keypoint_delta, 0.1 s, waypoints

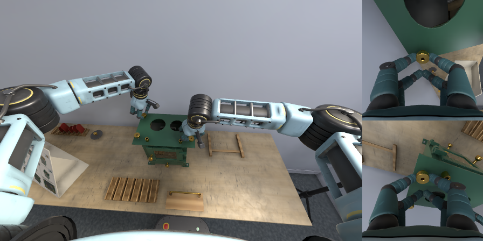R 41 481 321, -7 97 25, -96 1 -28, 19, tips 19 -17 130, 19 18 131, -19 8 128, -19 -6 127. L -204 482 451, -23 97 10, -40 0 -92, 18, tips 19 17 130, 19 -17 130, -19 -6 126, -19 6 126. Base. Camera 782, 0 77 64, 100 0 0

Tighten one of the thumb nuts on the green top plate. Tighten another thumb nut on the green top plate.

R498500499495500493524499509t500510497i500484494m500495498r500505498 L498500498508500524503500494t500487495i500523489m500509495r500492496 B500499500
